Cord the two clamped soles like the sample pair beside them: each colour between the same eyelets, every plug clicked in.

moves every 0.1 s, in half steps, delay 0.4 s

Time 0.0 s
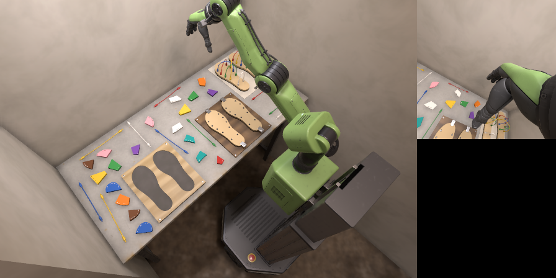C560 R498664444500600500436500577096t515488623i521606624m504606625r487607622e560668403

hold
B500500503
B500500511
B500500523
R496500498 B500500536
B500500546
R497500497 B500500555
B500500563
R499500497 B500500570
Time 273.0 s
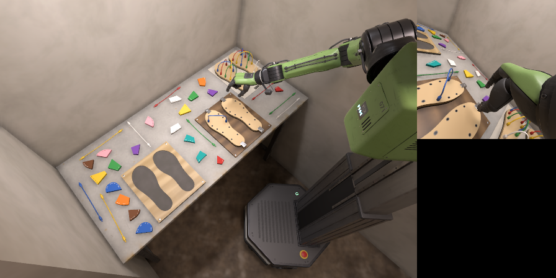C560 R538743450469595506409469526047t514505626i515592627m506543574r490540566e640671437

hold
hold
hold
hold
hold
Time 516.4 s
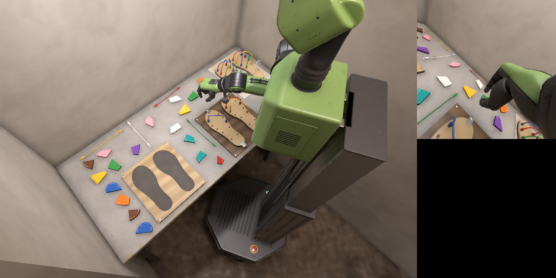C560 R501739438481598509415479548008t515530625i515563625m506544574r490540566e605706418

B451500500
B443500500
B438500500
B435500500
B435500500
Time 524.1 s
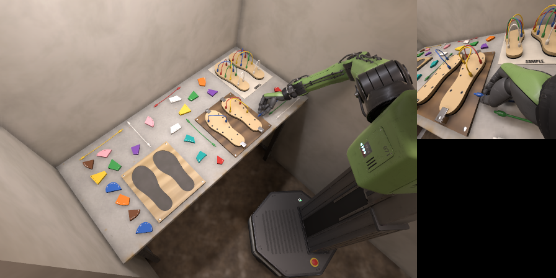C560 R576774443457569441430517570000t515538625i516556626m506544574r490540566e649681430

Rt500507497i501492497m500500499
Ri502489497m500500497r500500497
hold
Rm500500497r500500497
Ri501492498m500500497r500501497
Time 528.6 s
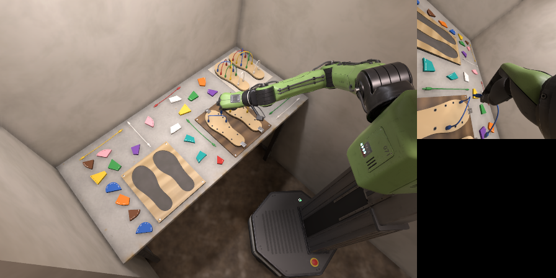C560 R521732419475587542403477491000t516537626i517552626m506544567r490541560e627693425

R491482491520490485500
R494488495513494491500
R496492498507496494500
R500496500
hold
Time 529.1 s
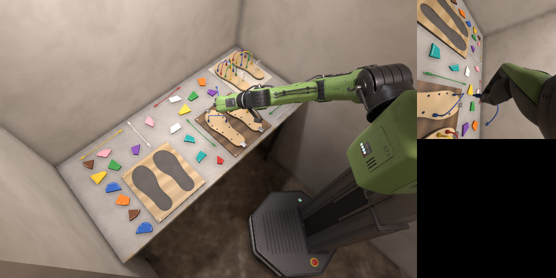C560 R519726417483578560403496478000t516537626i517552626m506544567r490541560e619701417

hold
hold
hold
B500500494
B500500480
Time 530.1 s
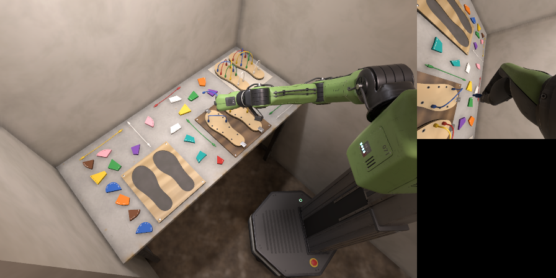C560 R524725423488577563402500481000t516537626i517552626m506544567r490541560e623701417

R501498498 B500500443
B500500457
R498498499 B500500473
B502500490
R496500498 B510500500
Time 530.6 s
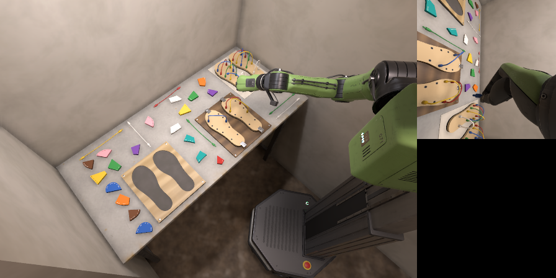C560 R550725447502577564400499504000t516537626i517552626m506544567r490541560e645701418

B524500502
R493502501 B539500501
B551500500
B557500500
B559500500
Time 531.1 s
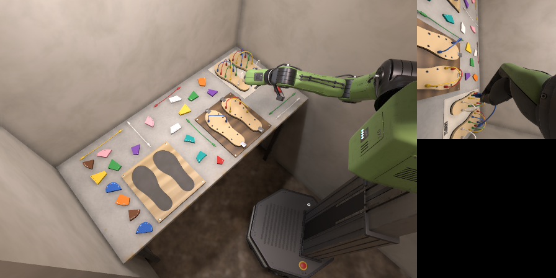C560 R553725452505577564400499509000t516537626i517552626m506544567r490541560e645701419

B555500500
B548500500
B536500500
B522500500
B507500503
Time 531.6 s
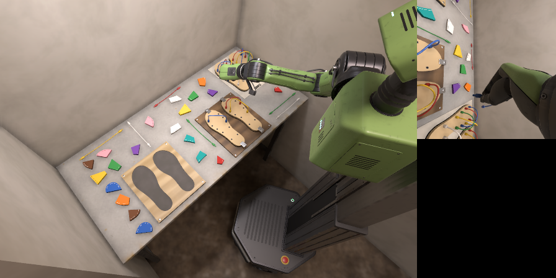C560 R523725461505577564400500509000t516537626i516552626m506544567r490541560e617702427

B500500514
B498500531
R499498497 B499500548
R489502499 B500500560
B501500566
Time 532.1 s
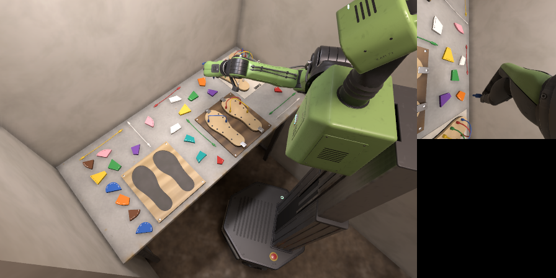C560 R512725462505577564400499508000t516537626i516552626m506544567r490541560e605702430

B501500566
R503498497 B500500560
B500500548
B500500533
R501500503 B500500515
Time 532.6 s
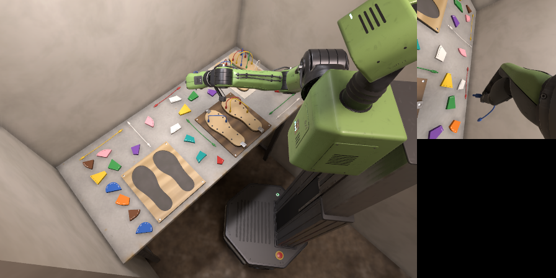C560 R486725441491577564401500486000t516537626i517552626m506544567r490541560e585702429

R503500503
hold
hold
hold
hold
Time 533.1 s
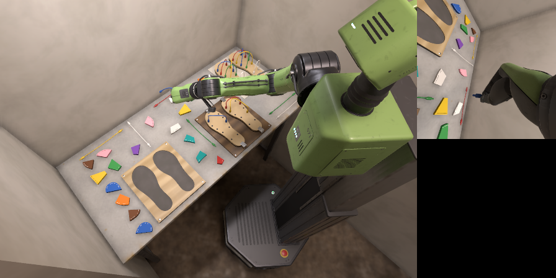C560 R476725429484577562403500476000t516538626i517552626m506544567r490541560e575702427

hold
hold
hold
hold
hold
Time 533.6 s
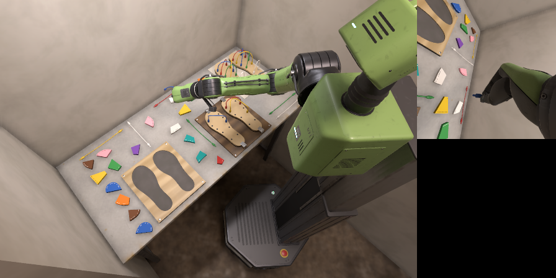C560 R477725429484577562403499476000t516538626i516552626m506544567r490541560e576702428

hold
hold
hold
hold
hold
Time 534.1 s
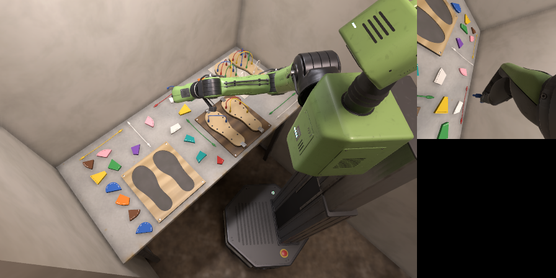C560 R477725429484577562403499476000t515538626i516552626m506544567r490541560e576702428

hold
hold
hold
hold
hold
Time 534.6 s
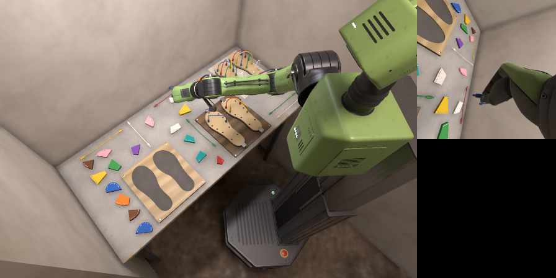C560 R477725429484577562403499476000t515538626i516552626m506544567r490541560e576702428

hold
hold
hold
hold
hold
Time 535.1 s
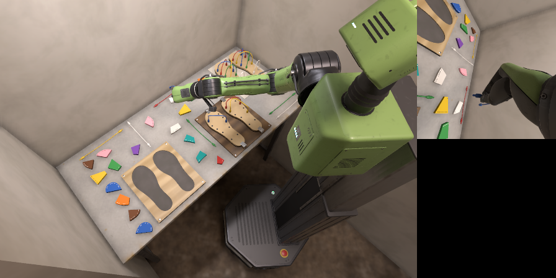C560 R477725429484577562403499476000t515538626i516552626m506544567r490541560e576702428

hold
R505504504501496503500
R511510510504490506500
R517518515505480509500
R521522516506472511500
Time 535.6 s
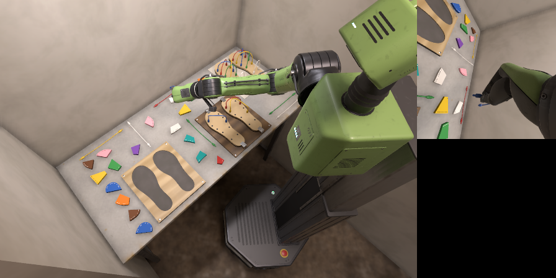C560 R477725429484577562403499476000t515538626i516552626m506544567r490541560e576702428

R522526515504468511500
R519526511503466508500
R516526508502464505500
R517526506500464504500
R522526506498464504500
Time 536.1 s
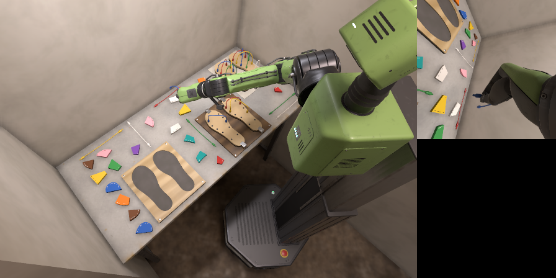C560 R480730432466572560410493458000t515538626i516552626m506544567r490541560e587691439

R523524508497462503500
R525522512497462501500
R527522513498464499500
R530520516498464499500
R535518520498464499500
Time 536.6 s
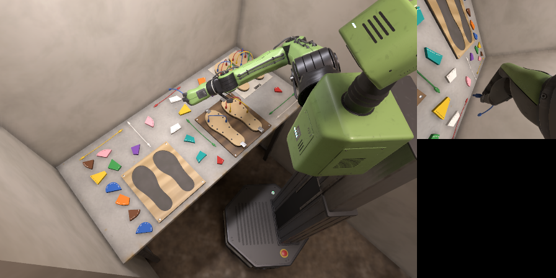C560 R484737434445570545429490430000t515538626i516552626m506544567r490541560e591675450

R539516525500464500500
R545512527500464500500
R548508529498464499500
R553504533498464499500
R558500536499466502500t500511497i501492498
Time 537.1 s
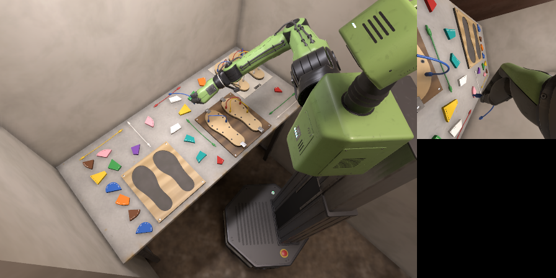C560 R493742438434571524456489411000t515538626i516552626m506544567r490541560e590663456

R563496536499466502500t500512496i501491497m500500499r500500499
R569492536499464502500t500513496
R573486538499464502500m500500498r500501498
R579480539497466503500
R582474538496466505500
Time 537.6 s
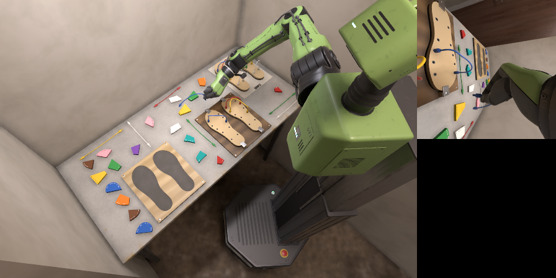C560 R507743446429570501486488402000t515538625i516553626m506544567r490541560e587655459

R586468538496466505500m500500501r500500501
R586464533493468506500
R574464525493474506500
R559468521494480504500
R539478511497486503500
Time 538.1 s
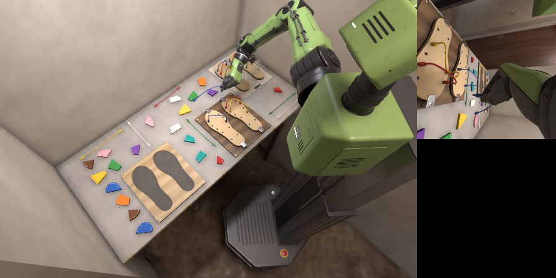C560 R529737456430568477519486403000t515538625i516553626m506544566r490542558e585649461

R523486506497492501500
hold
Rt500510497i501491497m500500499r500500499
Rt500509498i501492498m501500500r500499500
Rm500500501
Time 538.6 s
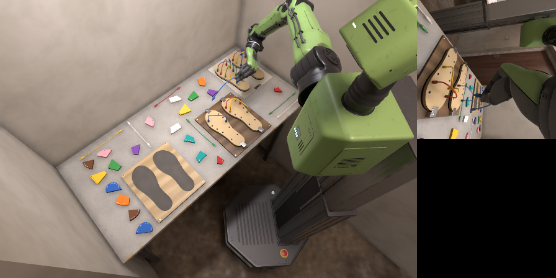C560 R543730461433564463535483408000t515538625i516553626m506544566r490542559e584646461

Rr500499501
Rt500509497r500500501
hold
hold
hold
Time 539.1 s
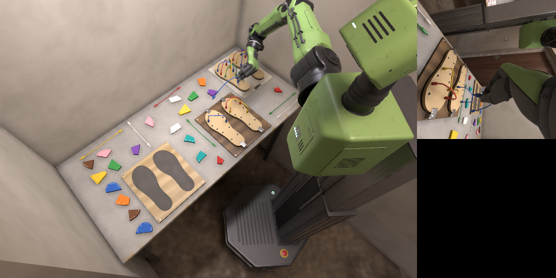C560 R543730461433564462535482408000t515538626i516553626m506544567r490541559e584646461

hold
hold
hold
hold
hold
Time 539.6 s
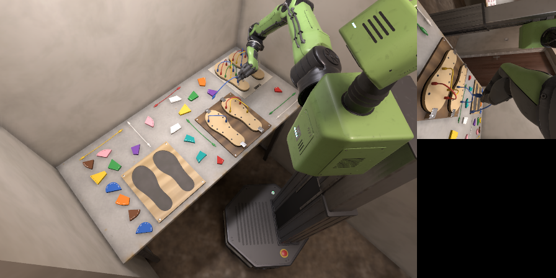C560 R543730461433564462535482408000t515538626i516552626m506544567r490541560e584646461

R504508502501506503500
R505520504503514508500
R508534506504524511500
R508542506504530511500
R508550502502534510500
R507554499501534512500
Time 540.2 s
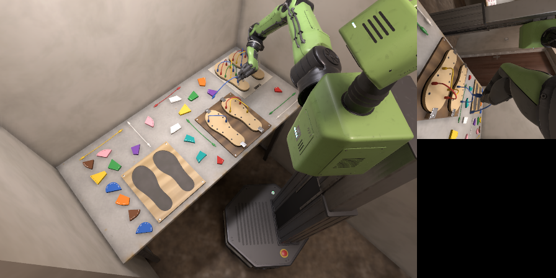C560 R543731461431563465532483407000t515538626i516552626m506544567r490541560e587648461

R505556494500534509500
R503560488498534508500
R499562482498532508500t500510497
R498560481497530505500
R498552486497526503500t500511497i501492498
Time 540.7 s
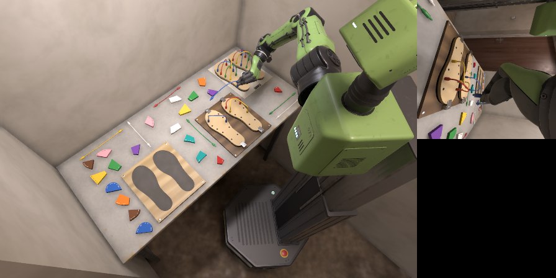C560 R545743463418556487506487401000t515538626i516552626m506544567r490541560e601661455

R498542490497520501500t500510497
R498528495500514500500i501493498
R499518497501508498500
R501510498500504500500
R500506500500502500500
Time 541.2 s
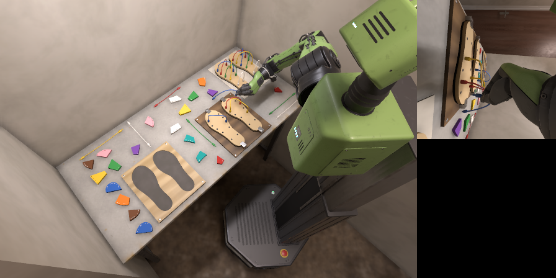C560 R544758459415552509480484403000t515538626i516553626m506544567r490541560e608675445

hold
hold
R501500498500500500500
hold
hold
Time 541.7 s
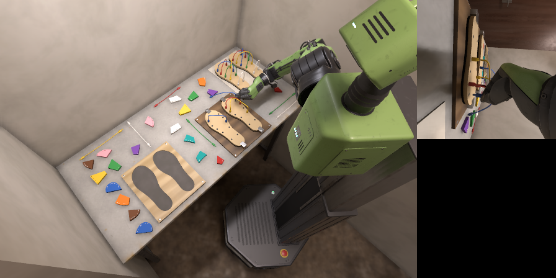C560 R544762459416552515474485405000t515538626i516553626m506544567r490541560e608678443

hold
R500504500499502502500
R502506501499504502500
R502508501499506502500
R502508501499506502500
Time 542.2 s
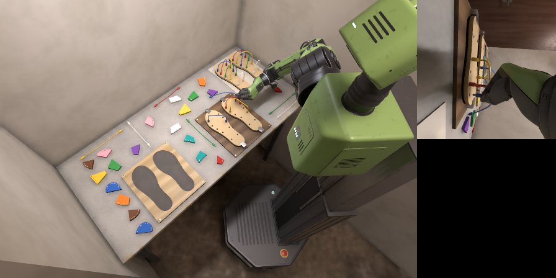C560 R544762459416552514474485405000t515538626i516553626m506544567r490541560e609678443

R500508500
R500506500500502500500t500510497i501491497
R500506500500502500500i501492498
R499506497500502500500
Rt501511497i502491497
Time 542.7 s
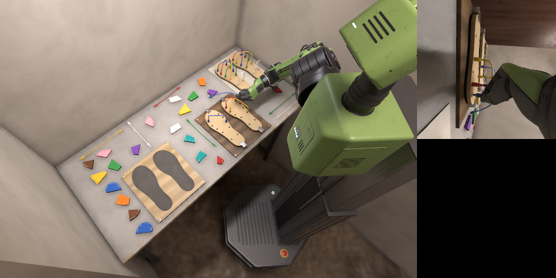C560 R545764459416551517471483406000t515538626i516553626m506544567r490541560e609681441

Rt501512496i502490497m500500499r500500499
Rm500500498r500501498
hold
hold
R498500504498500486500
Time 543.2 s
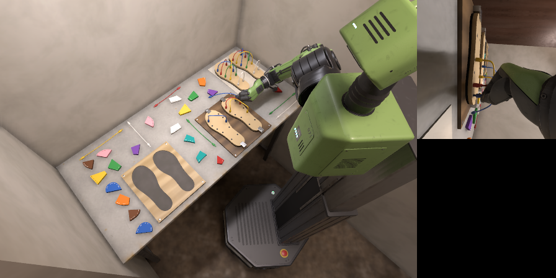C560 R545764459416551518469483406000t516538626i517552626m506544567r490541560e609681441

R496498505493500472500m500500501r500499501
R495496502492500465500
R496496500490502465500
R496496500490506465500
R496496500490508465500
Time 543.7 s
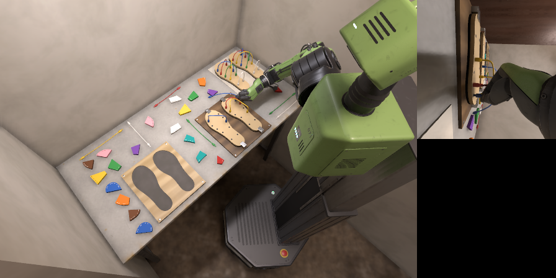C560 R544764460421559517468484407000t516538626i517552626m506544566r490542558e609677443

R493498501492510465500
R493498501491512467500
R496498500488516468500
R496498500487518470500
R496498500488520473500
